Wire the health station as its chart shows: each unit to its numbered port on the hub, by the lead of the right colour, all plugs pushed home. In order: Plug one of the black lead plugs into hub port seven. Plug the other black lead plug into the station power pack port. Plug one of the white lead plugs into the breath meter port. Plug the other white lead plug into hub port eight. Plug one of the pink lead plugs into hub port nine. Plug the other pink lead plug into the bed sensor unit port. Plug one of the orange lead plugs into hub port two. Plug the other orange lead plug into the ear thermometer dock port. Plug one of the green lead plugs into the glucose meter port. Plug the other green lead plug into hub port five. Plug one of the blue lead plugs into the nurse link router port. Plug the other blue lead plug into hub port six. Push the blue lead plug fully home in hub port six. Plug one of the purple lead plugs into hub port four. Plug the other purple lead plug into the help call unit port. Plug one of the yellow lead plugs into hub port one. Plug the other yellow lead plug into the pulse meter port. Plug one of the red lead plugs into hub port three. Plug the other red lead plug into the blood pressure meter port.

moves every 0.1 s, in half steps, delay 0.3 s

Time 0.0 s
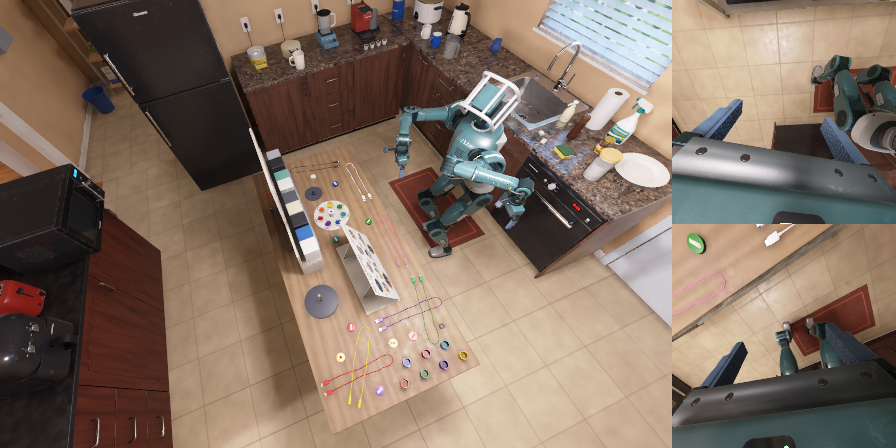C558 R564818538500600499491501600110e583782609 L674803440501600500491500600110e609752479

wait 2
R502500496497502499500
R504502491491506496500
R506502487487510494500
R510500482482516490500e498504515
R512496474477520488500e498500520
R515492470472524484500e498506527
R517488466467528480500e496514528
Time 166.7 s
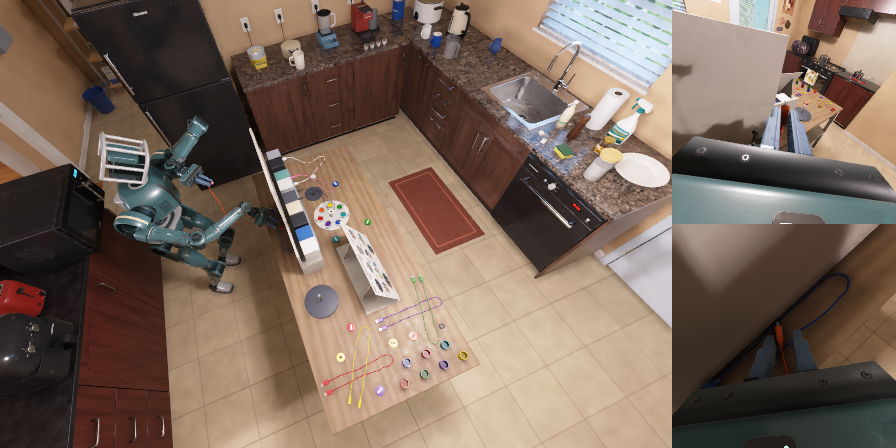C558 R381865479566575488482500402025e294817431 L324763479591517464463500407011e289750572

hold
hold
hold
hold
hold
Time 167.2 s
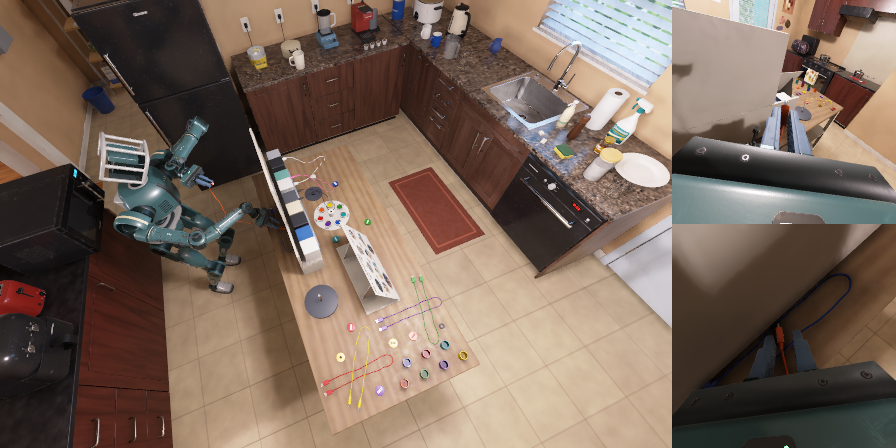C558 R381864479566574488482501402025e294817431 L324763479591518463463500407011e289750573

hold
hold
hold
hold
hold
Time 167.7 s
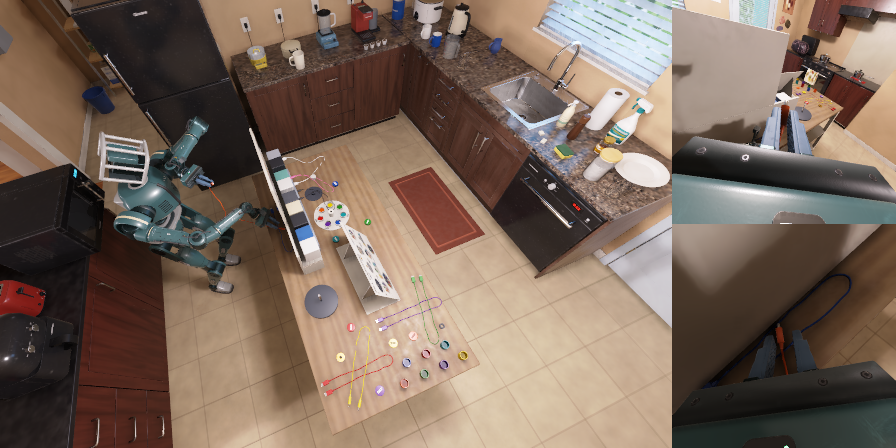C558 R382864479566574488482501402025e294817431 L324763479591518463463500407011e289750573

hold
hold
hold
hold
R504504502500500500495
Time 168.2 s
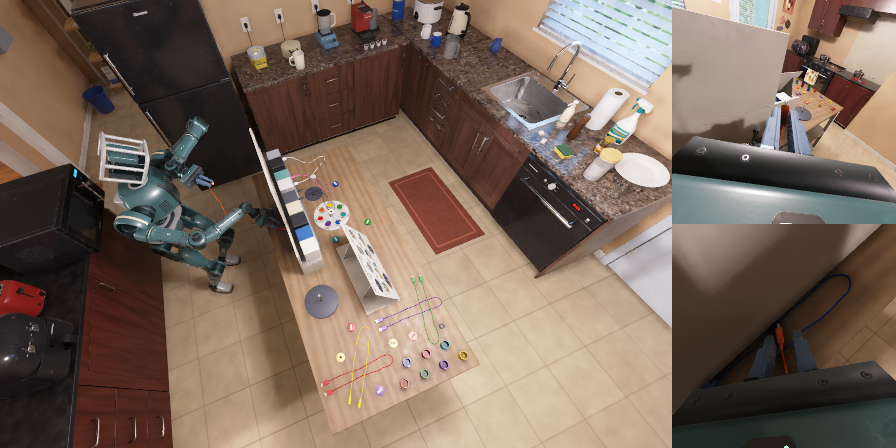C558 R382864479566574488482501402025e294817431 L324763479591518463463500407011e289750573

R507508503
R510514505500502500500
R516520507
R519524507500502500500
R519526507500504500500
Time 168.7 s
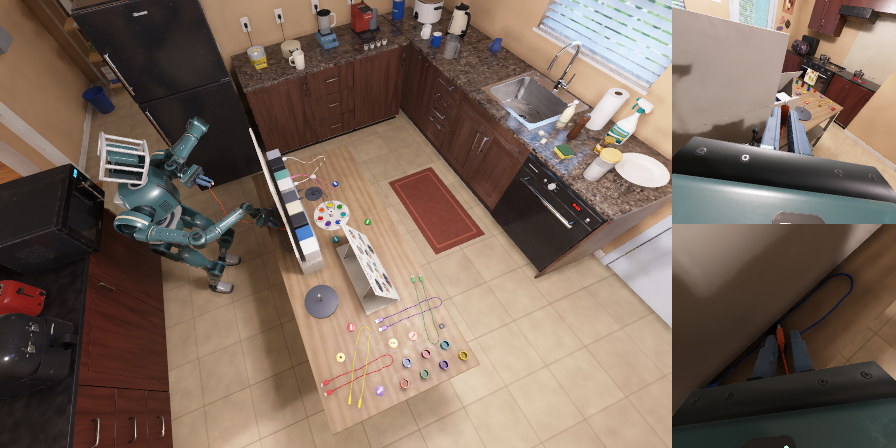C558 R383866480566574488481501402020e294818433 L324763479591518463463500407011e289750573

R510526505
R504528502
R503522501
R501514502
hold
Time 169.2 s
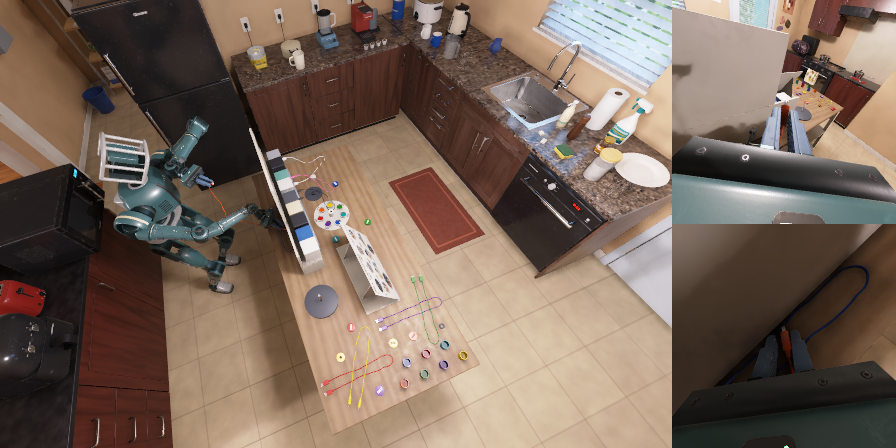C558 R387874481565574486479500402020e293820442 L324763479591518463463500407011e289750573

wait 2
R501502497
hold
R500504500
R500506500
R500500500
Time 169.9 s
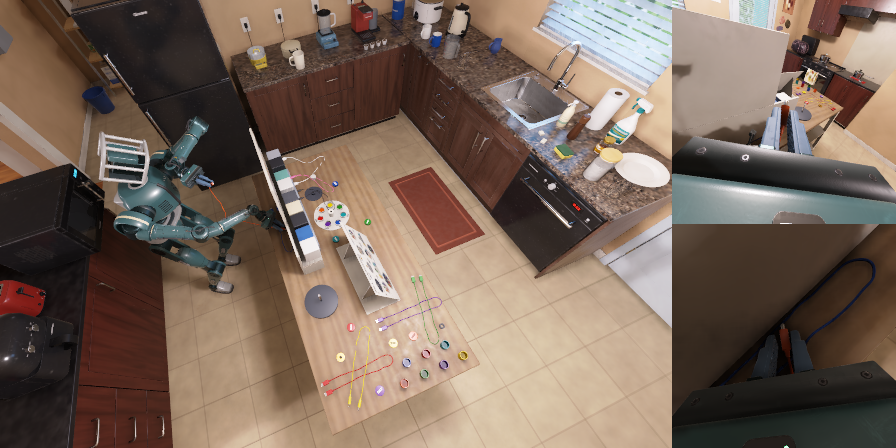C558 R387876481565574486479500402020e293820443 L324763479591518463463500407011e289750573

hold
hold
hold
hold
hold
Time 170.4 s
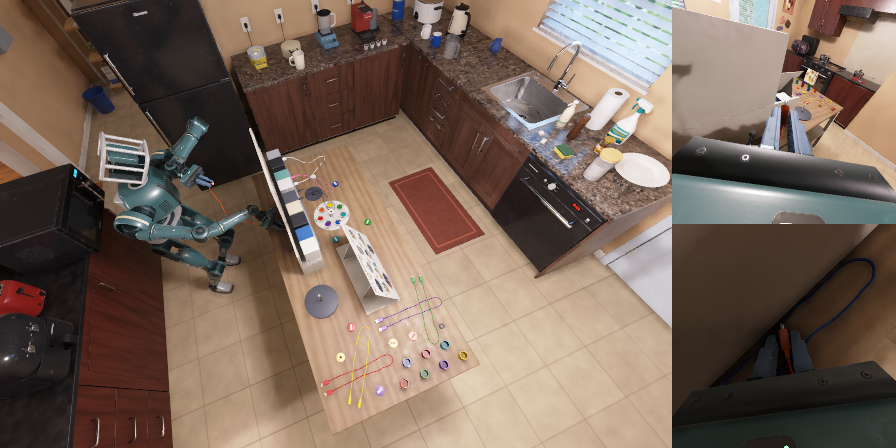C558 R387876481565574486479500402020e293821443 L324763479591518463463500407011e289750573

R500500500500500500480
R501500502
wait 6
R493470497 L501500502
R485438495498500501500 L503504510501498502500
R481412495 L515518540503494505500
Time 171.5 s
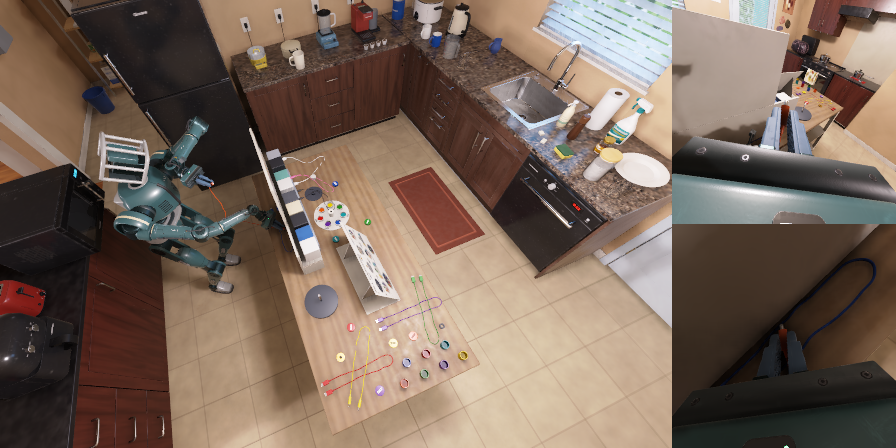C558 R387876481565574486479500402010e293820443 L324763479591518463463500407011e289750573

R477402500 L527534572504490507500
R473402498499500498500e508460455 L534542591503488510500e485530572
R468406486497498495500 L534542591503486512500e480530571
R459410464498496492500 L530536580502488511500e479530562
R451416446498496489500 L526534571502490508500e480528552
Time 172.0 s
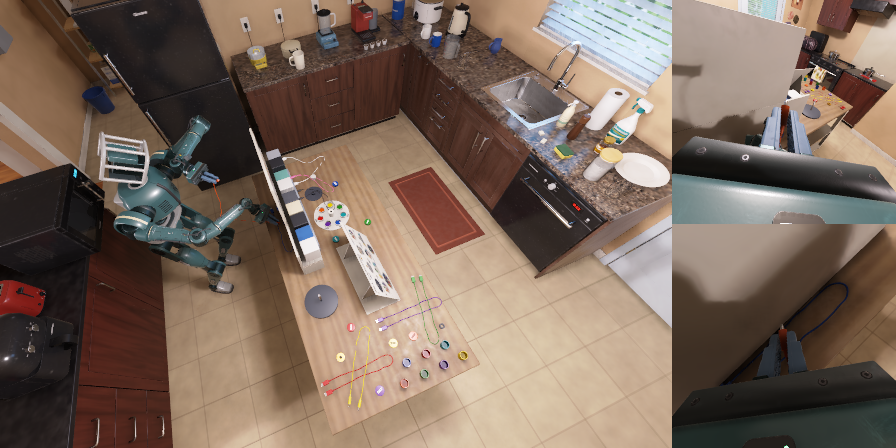C558 R381853481566574486479500402010e295813432 L329770493593523470469500405011e287755584

R446420434498496485500 L524530563502490508500
R443422429498496485500 L522526559502490508500
R442420428496494486500 L522526559501490506500
R442420428495494484500 L522526559501490506500
R442422428497496483500 L521526558501492506500
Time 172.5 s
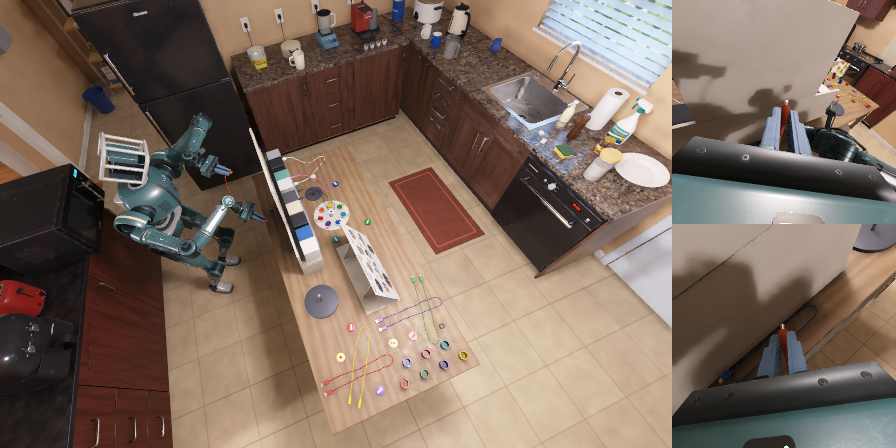C558 R368830466575565488484500401010e291807408 L336779512593531480479500402011e282763599

R444422427498496485500e446470418 L521528558502492508500e474520534
R442420428498494485500e438466421 L521528558502490508500e473516533
R442420428498494485500 L521524558501490506500
R444424431498494485500 L523524556500492507500
R450432437498496485500 L519522551500492507500
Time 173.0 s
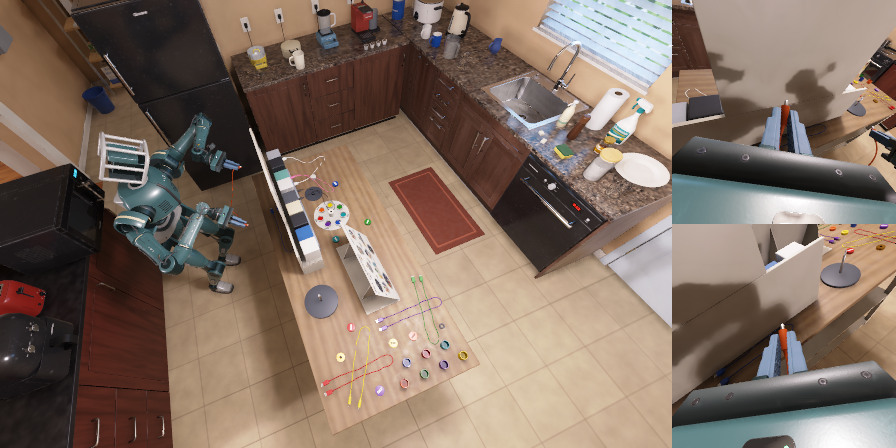C558 R352808446584553491489500401010e277799384 L342786529592538488487500401011e275770608

R462448453500496488500 L514518538
R477466470499498494500 L509512523501496502500
R490484487 L505506511
R498496497
hold
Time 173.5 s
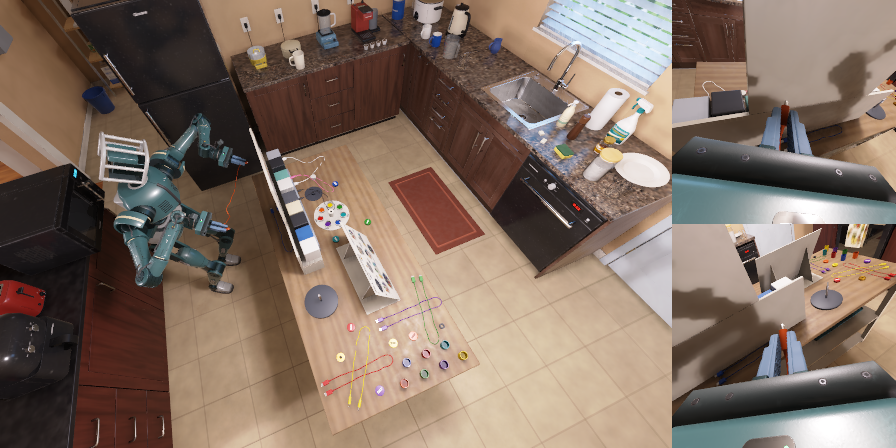C558 R340792431590542494493500400010e261795371 L347791540591542494493500400011e270775614

hold
hold
hold
hold
hold
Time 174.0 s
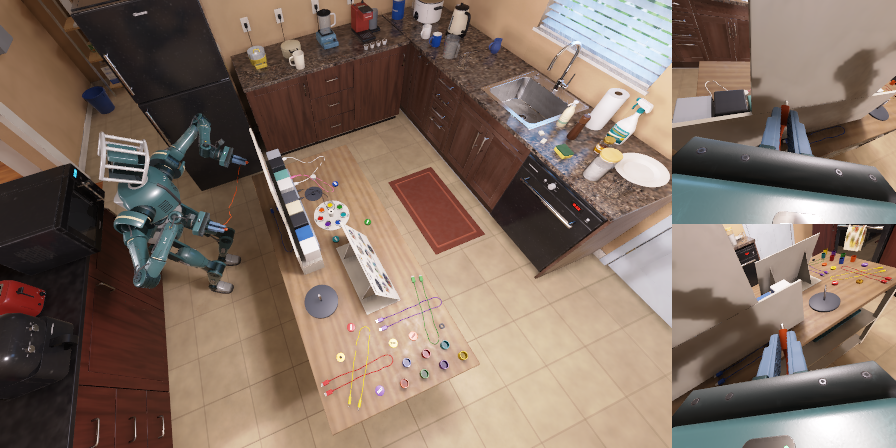C558 R339791431590542493493499400010e260795370 L347792541591542494494500400011e270775614

hold
hold
hold
hold
B500501499
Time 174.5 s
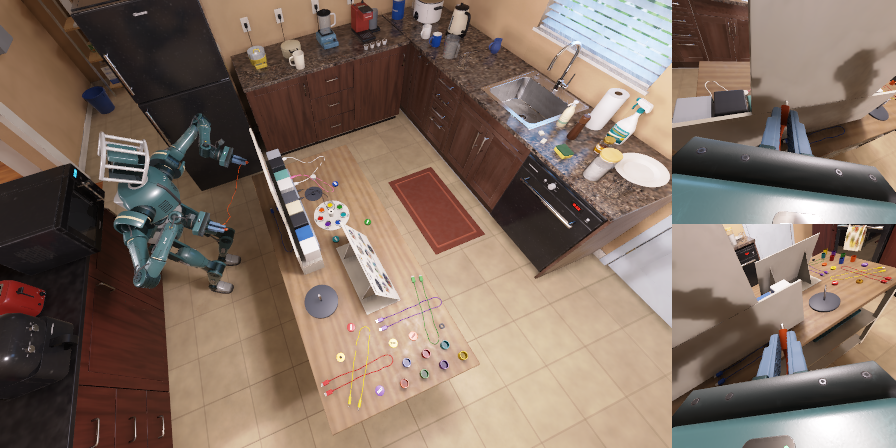C558 R339792431590542493493499400010e260795371 L347792541591542494494500400011e270775614

B499503496
L500500500 B497506492
B495509487
B494512482
B492515478
